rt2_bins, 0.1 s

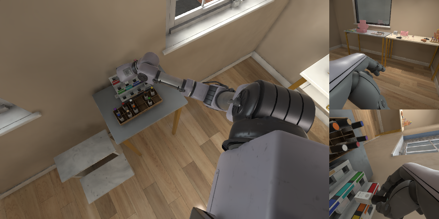R 561 -444 953, 55 -38 -74, 57 82 0, 9, tips 15 35 124, 22 60 125, 5 58 125, -12 43 55, -28 40 50. L 515 413 1033, 63 9 -77, 4 -100 -9, 96, tips 15 12 123, 26 -105 124, 5 -106 125, -16 -106 122, -40 -102 103. Base. Camera 181 -55 1655, 14 -37 -92, -94 -35 0

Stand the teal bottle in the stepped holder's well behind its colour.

0 128 128 128 128 128 128 255 128 128 128 128 128 128 128 128 128 128 128 128 128 128 128 128 128 128 128 128 128 0 128 128 128 128 128 128 128 128 128 128 128 128 128 128 128 128 128 128
